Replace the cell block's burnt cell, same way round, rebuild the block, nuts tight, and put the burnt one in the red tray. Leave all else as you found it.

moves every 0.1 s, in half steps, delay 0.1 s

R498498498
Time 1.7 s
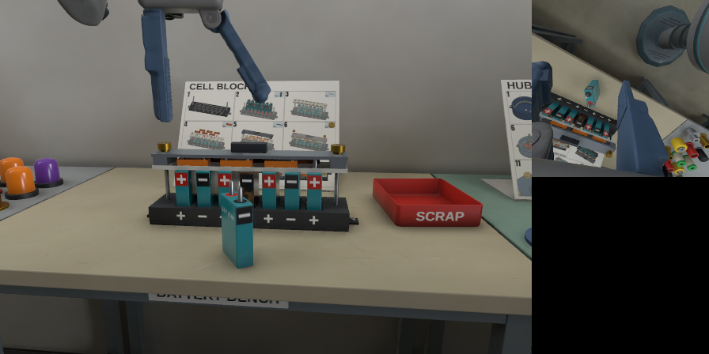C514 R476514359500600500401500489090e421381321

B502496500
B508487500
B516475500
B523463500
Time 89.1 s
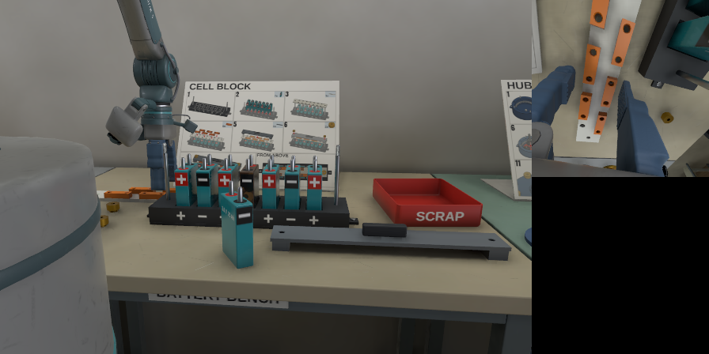C514 R442561464499599489487489401067e434421412

R551394461502500500500
R571412449504500499500
R587438436504500499500
R599462429504500499500
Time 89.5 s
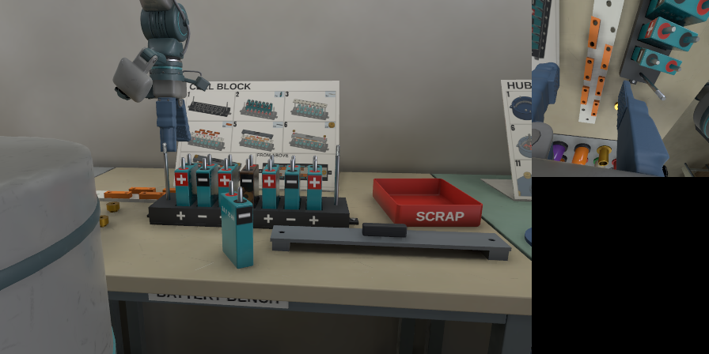C514 R453539457499600492487492401084e438404398

R603482427504500499500
R603492428506500497500
R602500427506500497500
R599504429506500497500
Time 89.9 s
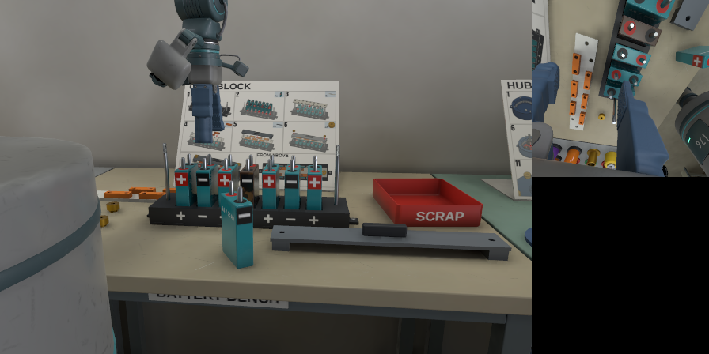C514 R474534442499600497487497401084e449396386

R581512442
R552518461502500498500
R524516481
R507506491
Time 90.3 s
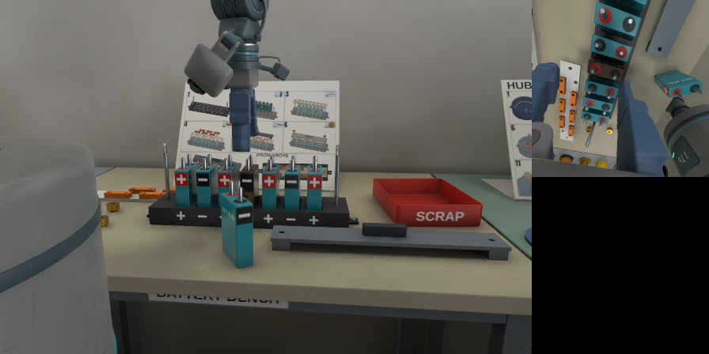C514 R491536430499600500487500401084e459396381

hold
hold
hold
R498510496
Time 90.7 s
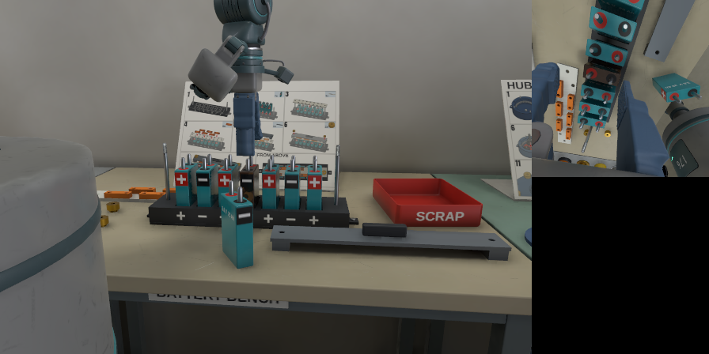C514 R492537429500600500487500401084e459396381

R498524496500498500500
R498542496
R500552498
R500552498
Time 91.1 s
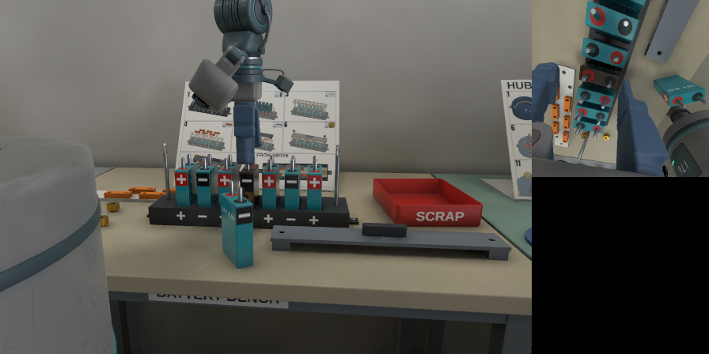C514 R492543428500600500488500401084e461399383

R498540500
R498524502
R498512504
hold
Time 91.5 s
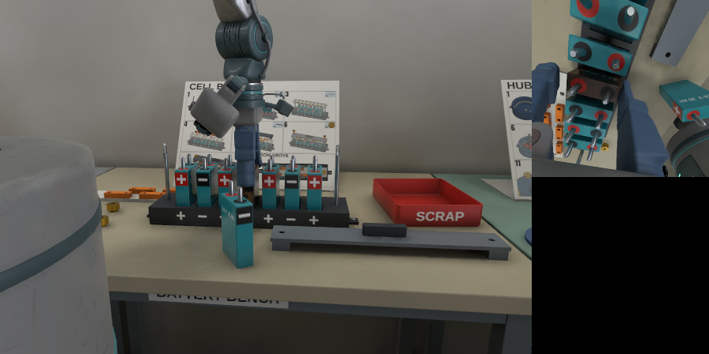C514 R492552429500600500488500401084e464405388

hold
hold
R500496498500500500460
R500498498500500500460
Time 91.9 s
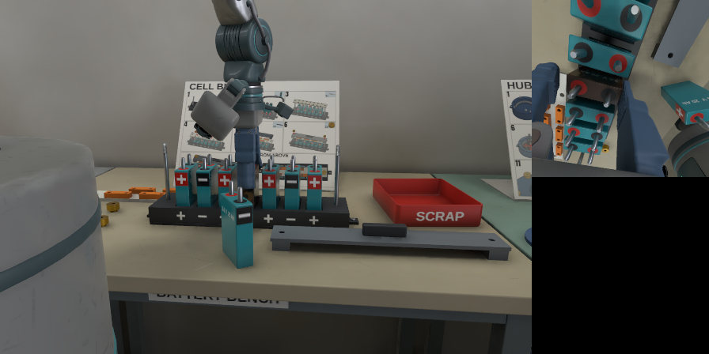C514 R492553429500600500488500401084e464406389

R498498498500500500460
R498498498500500500460
R498498498500500500490
R498498498500500500490
R498498498500500500490
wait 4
R498482498
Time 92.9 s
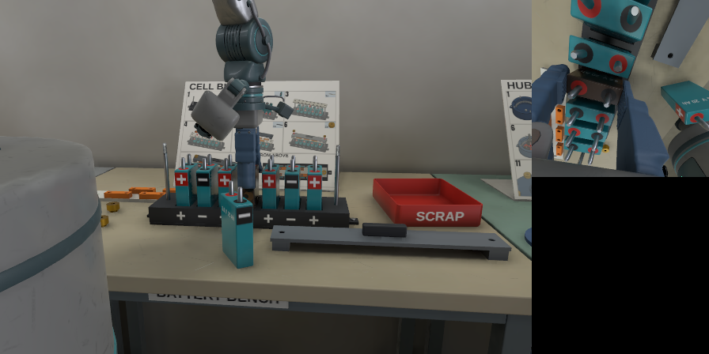C514 R492553429500600500488500401073e464406389

R498460498
R498424498
R500398498502502500500
R504378502502508500500
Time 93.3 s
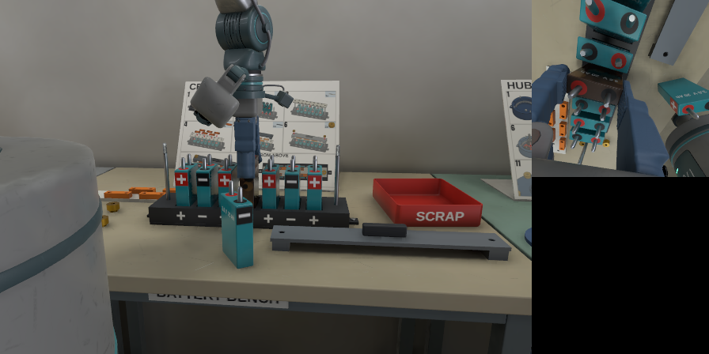C514 R492545429500600499488499401073e462401385

R513376508502516500500
R531384522502534500500
R549400536500556500500
R571432552500580500500
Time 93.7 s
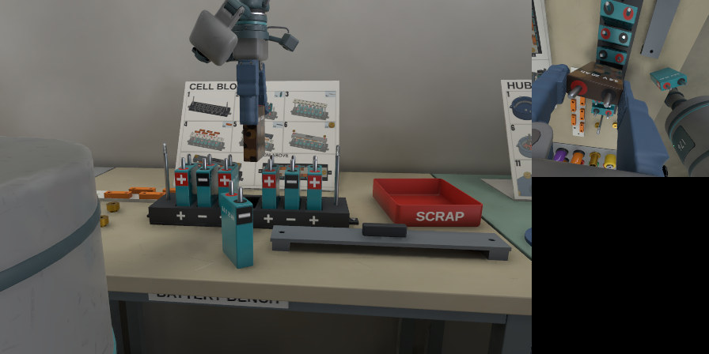C514 R495521431500600500475500403073e456390374

R585466563501596497500
R592502566502602499500
R589528565503602497500
R582554558502594497500
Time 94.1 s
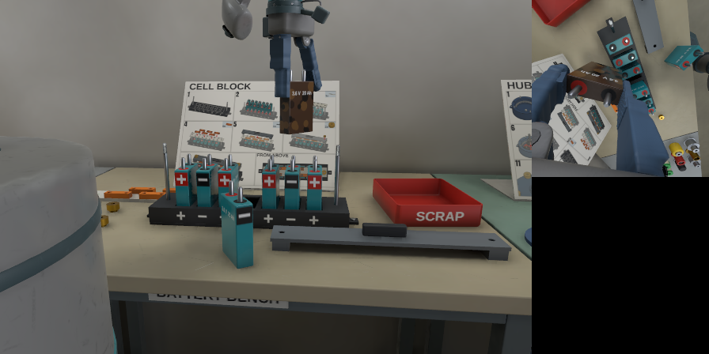C514 R513513444499600498420498440073e463398380

R571574551504582497500
R555592540503564497500
R539604529502546496500
R524608517502528496500
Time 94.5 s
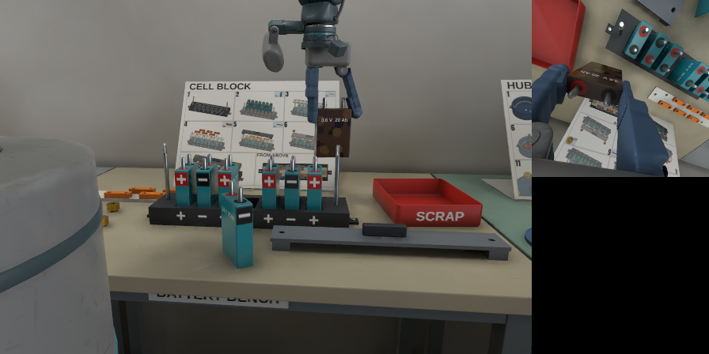C514 R529529455499600498400499497073e476417392

R512602507502516498500
R506576503504508498500
R502546500
R497522496
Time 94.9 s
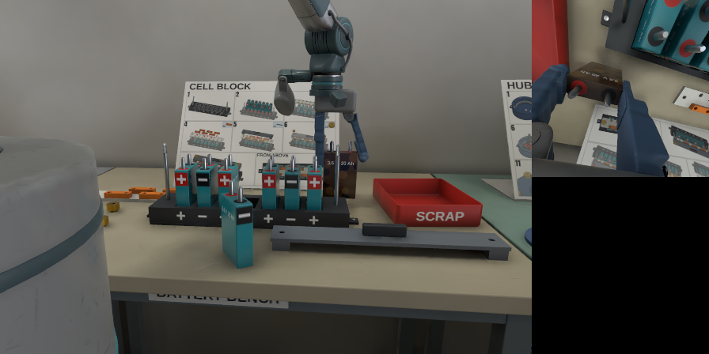C514 R533551458499600499401499513073e481432397

R498510496500500498500
R498502498
hold
hold
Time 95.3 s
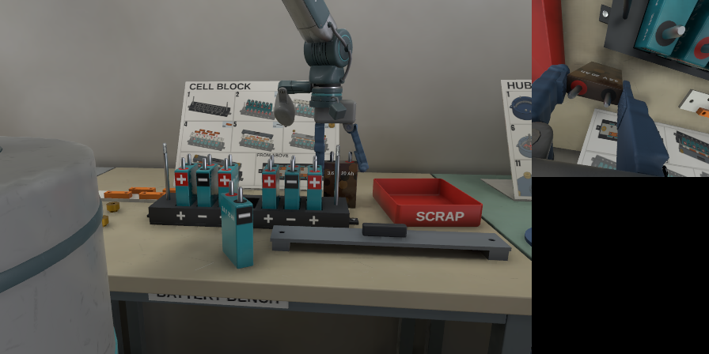C514 R533554458500600500401500513073e482434398

R498498498500500500510
hold
hold
hold
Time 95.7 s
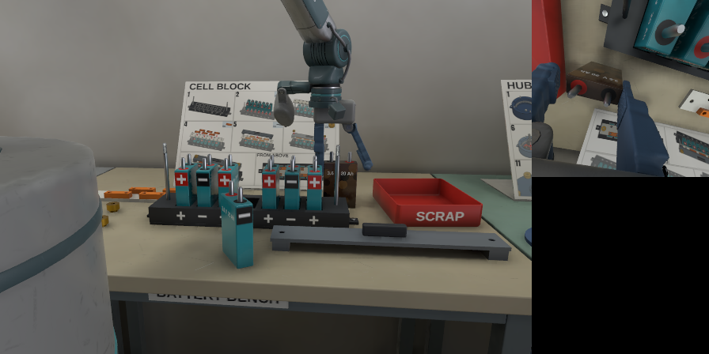C514 R532555458500600500401500513083e482434398

R498488496
R496472497
R489444491500502500500
R481416480500508500500
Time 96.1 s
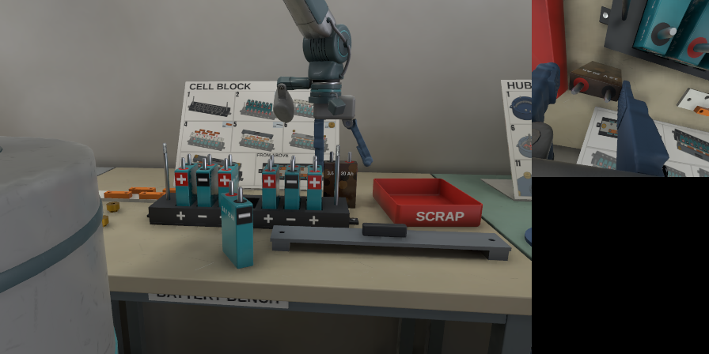C514 R532551458500600500401500513083e481433398

R466410458500520500500
R445426431500534500500
R429450410500546500500
R421470401498550501500
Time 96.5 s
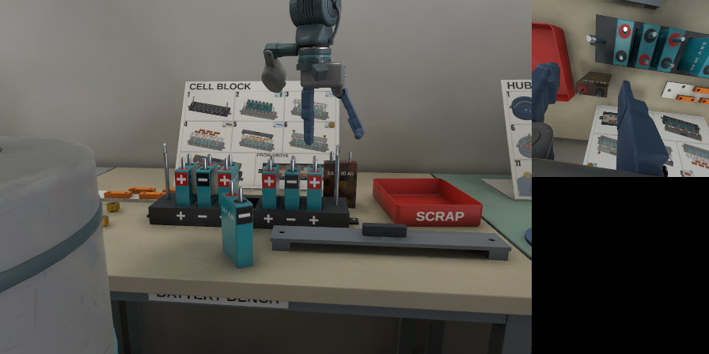C514 R523535448501600500405500531083e475415390

R419488398499552503500
R417500398499552503500
R418504398498552501500
R418506396498552501500
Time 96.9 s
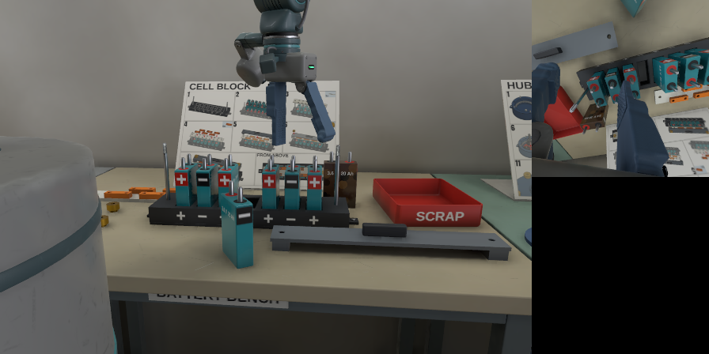C514 R506533427500600501424500565083e466398378

R420512399499552501500
R425516404499550501500
R437520423497538500500
R459520448497524501500
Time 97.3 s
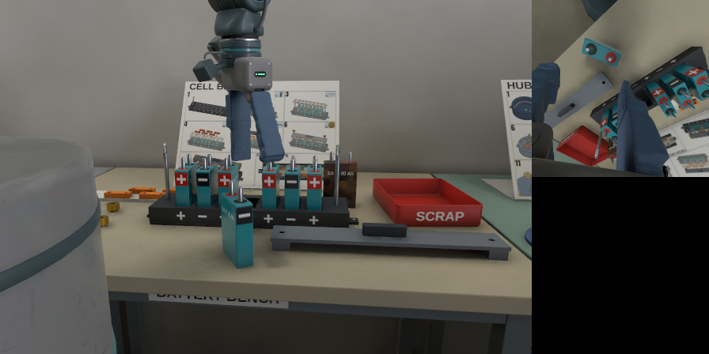C514 R490536406500600501453500588083e459389370

R480516474499512502500
R492508489
hold
R497496497498500499500
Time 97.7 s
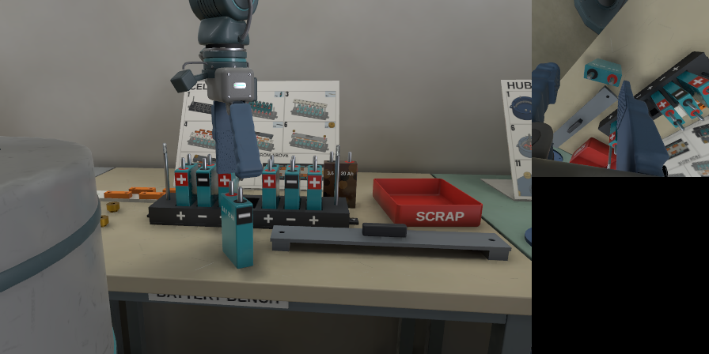C514 R486539402499600500460500592083e459389369

R499496497
hold
hold
R497508501502498501500
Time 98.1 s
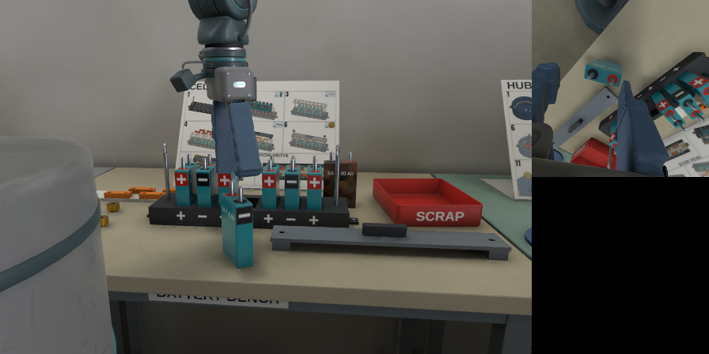C514 R486539401500600499460501592083e458389369

R496522505502496501500
R498542505
R497554501
R499552497
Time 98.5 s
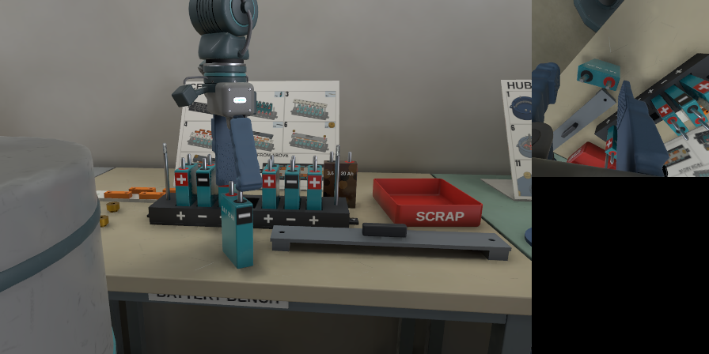C514 R486546403499600500459500591083e461392373

R500540496
R501524494
R502512492
hold
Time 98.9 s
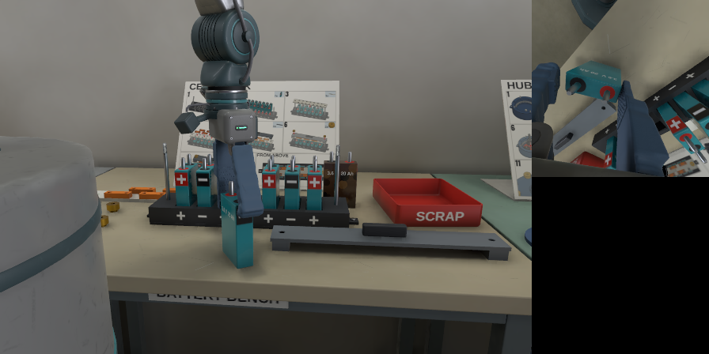C514 R486554402499600500459500591083e466398379

hold
hold
R498498499500500500460
R499498497500500500460
R499498497500500500460
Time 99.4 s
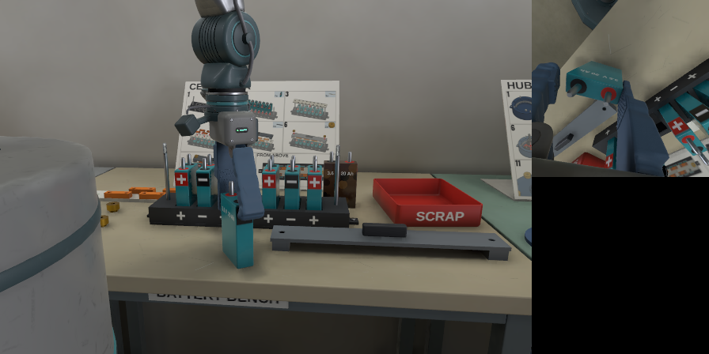C514 R486554402499600500459500591083e467399379

R497496497501500498460
R496498498501500498490
R498498499500500500490
R498498499500500500490
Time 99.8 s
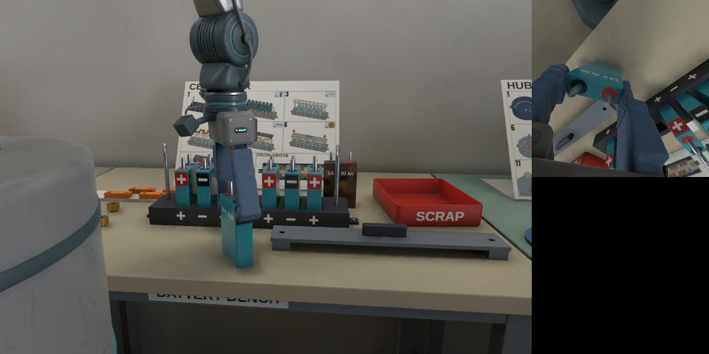C514 R486554401500600500459500591074e467399379

hold
hold
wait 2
R501484503500502500500
R502466510500504500500
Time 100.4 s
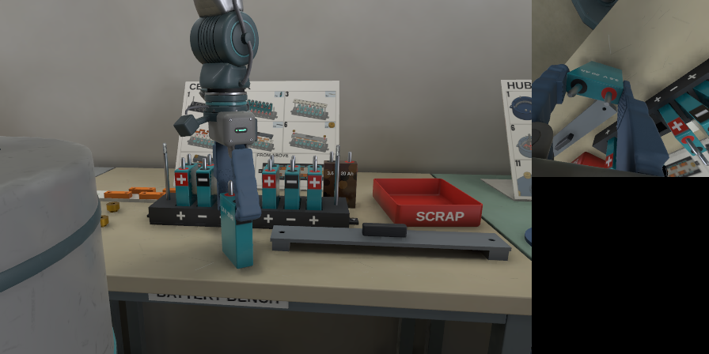C514 R486554401500600500459500591074e467399379

R504442530498512499500
R508422552498520499500
R511414569500524500500
R514414579502526501500
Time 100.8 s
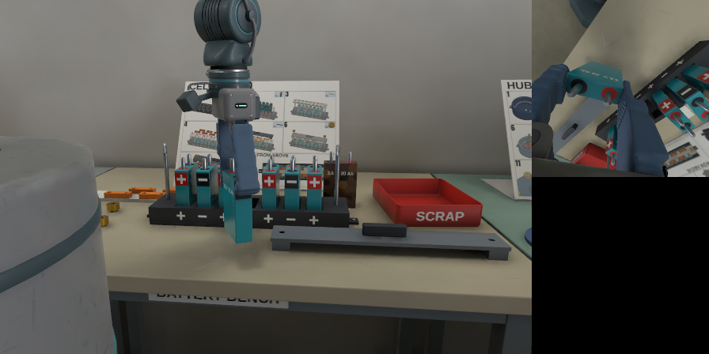C514 R487544408500600499467501594074e461393375

R514416584501528498500
R516418586500530498500
R515432589500530500500
R516452589502532500500
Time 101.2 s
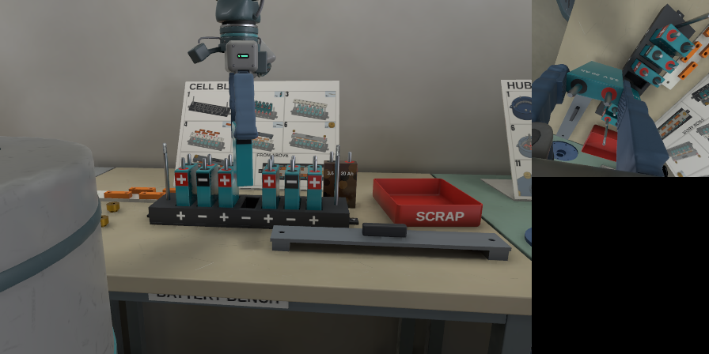C514 R491527426500600499488501599074e455390374

R514496579502528500500
R511536564502522498500
R506572540500514498500
R502584520500508498500
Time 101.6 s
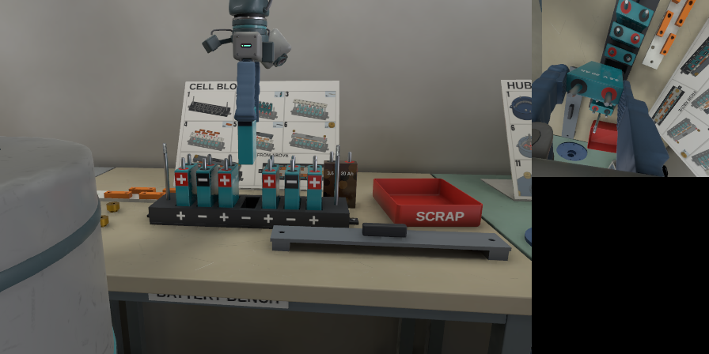C514 R494525444499600500509500600074e457397383

R500568504
R500542498
R498516496
hold
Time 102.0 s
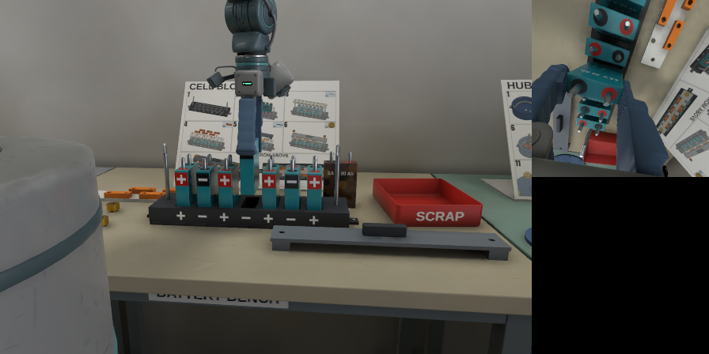C514 R495540447500600500512500599074e461405390

hold
hold
R502502496
R502508496
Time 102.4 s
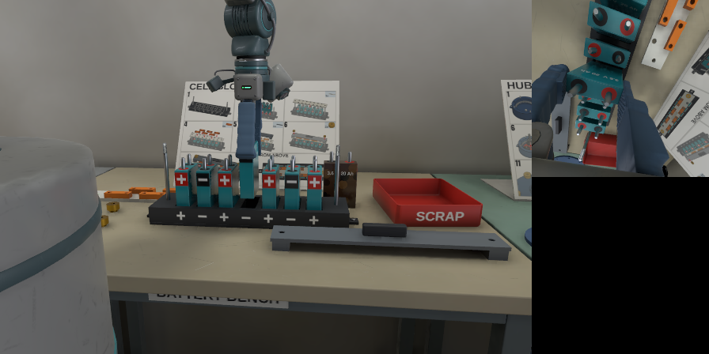C514 R495541447500600500512500599074e461405391

R500514498
R498516498
R498522498
R498526496
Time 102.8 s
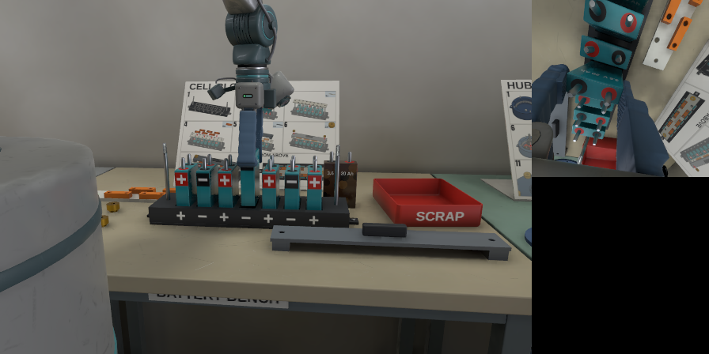C514 R495546446500600500512500599074e462408392

R502528496
R500524498
R500516498
R500510498
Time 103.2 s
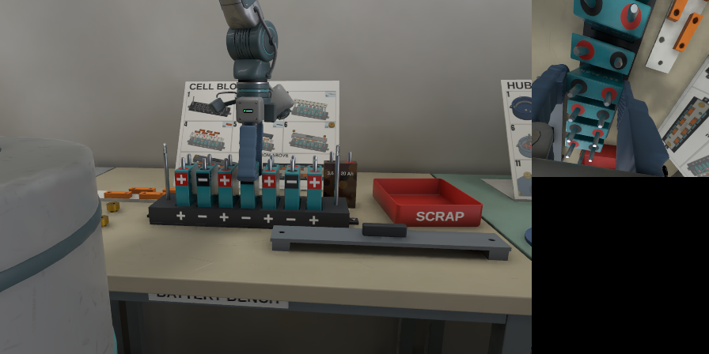C514 R495552446499600500512500599074e464412395

R500504498
hold
hold
R500502496500500500510
hold
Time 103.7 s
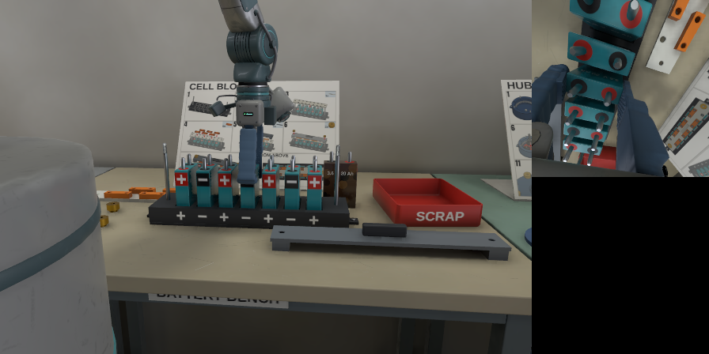C514 R495553447499600500512500599074e464413396

hold
hold
hold
hold
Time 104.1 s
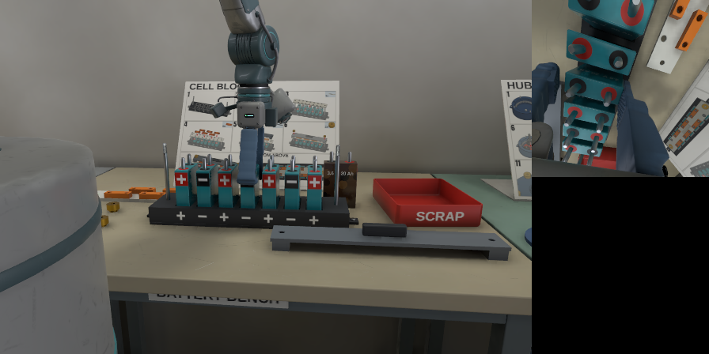C514 R495554446499600500512500599084e465413396

R498488498
R498474502
R496446502500496500500
R492416503500488500500
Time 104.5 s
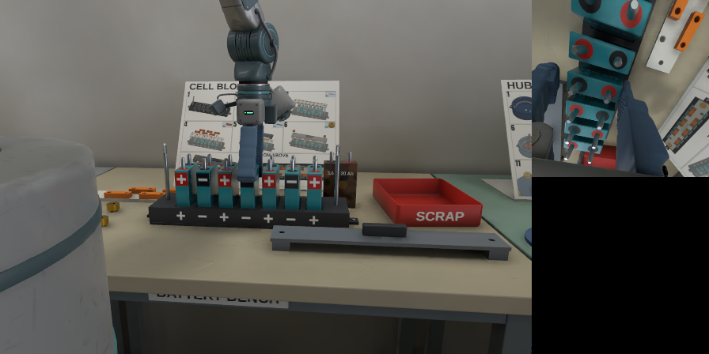C514 R495551447499600500512500599084e464412395

R478406504502470500483
R463418509502442500500
R448444515502418500500
R439472519504402502500
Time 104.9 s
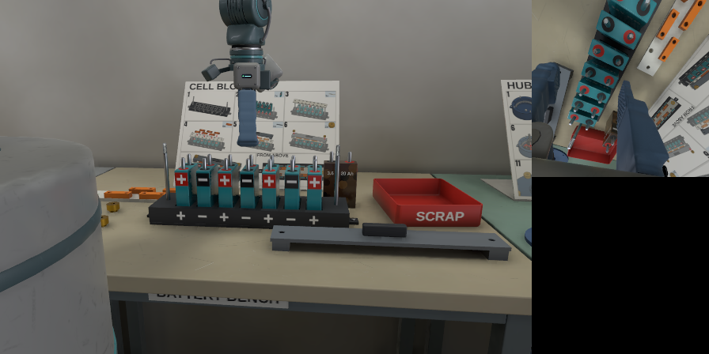C514 R491534448500600501488499599079e457402389

R434496518503396503500
R435510519503394504500
R434520517502392504500
R434526518502392506500
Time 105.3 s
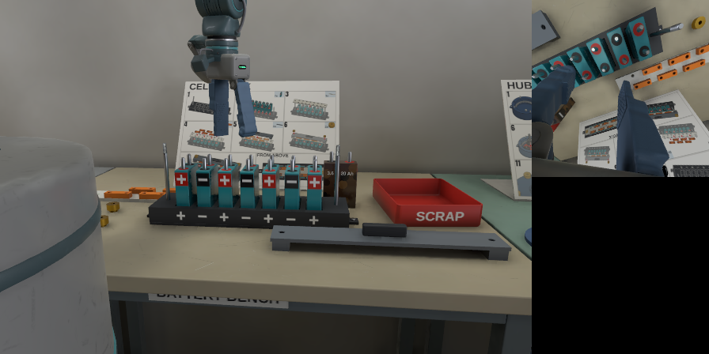C514 R478532453498600502423497564067e451400390

R434530517503394505500
R434530518501394504500
R434532517501392504500
R435534518500392506500
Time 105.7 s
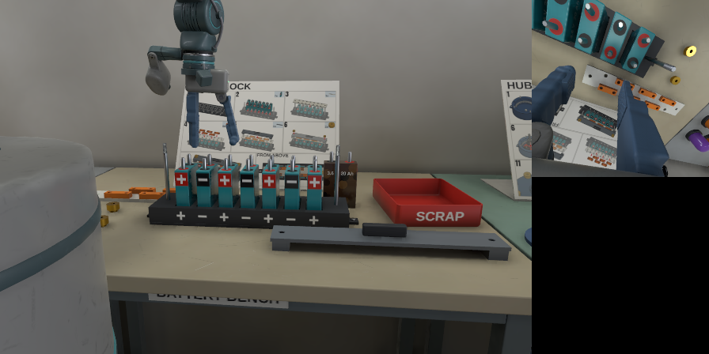C514 R464539457494600499401494490067e446404396

R436540516497394505500
R436544518498394504500
R438556516498398503500
R443568514499406501500
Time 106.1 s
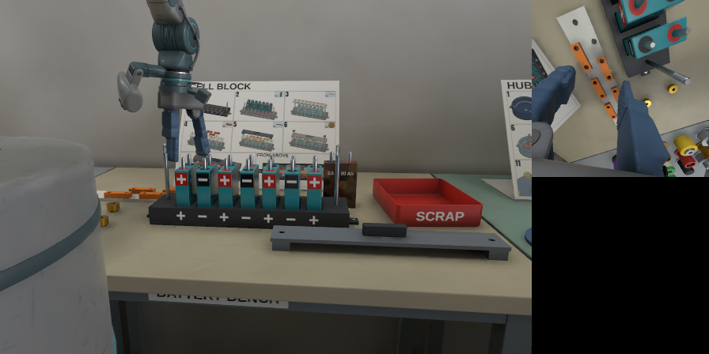C514 R450548462495600492439491421067e439411405

R458568512498428501500
R476552505500460500500
R492528500500486500500
R497510497
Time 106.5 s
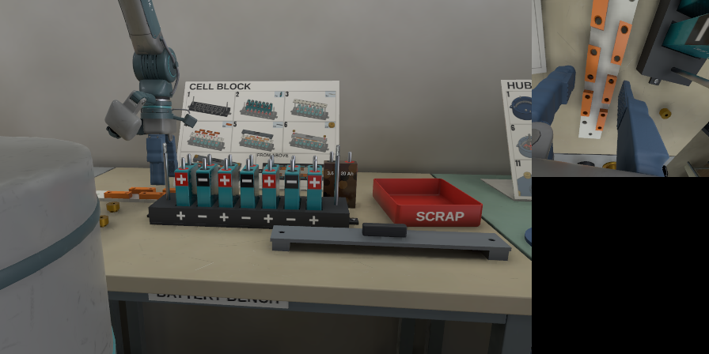C514 R441562464499599488487488402067e434422413

R500500498
hold
hold
hold
R500508500
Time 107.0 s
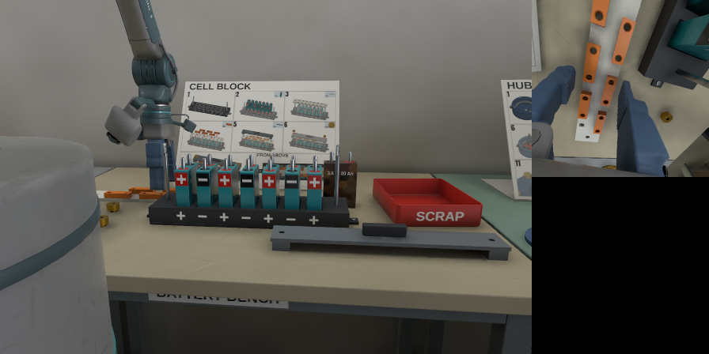C514 R441563464499599488488488401067e433423413

R500520500
R500530498
R500532498
R500526498
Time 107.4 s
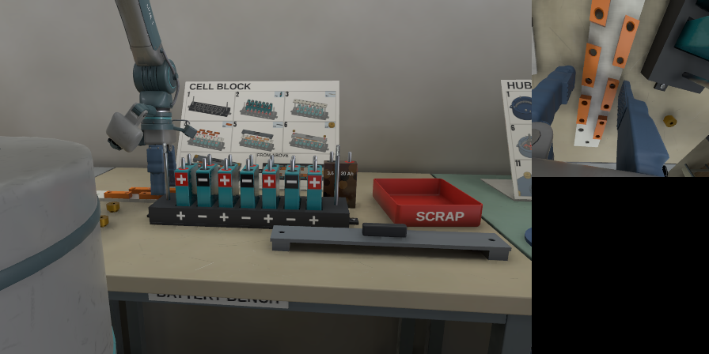C514 R441568465499599488488488401067e434426415

R498514500502500500495
R498504502
hold
hold
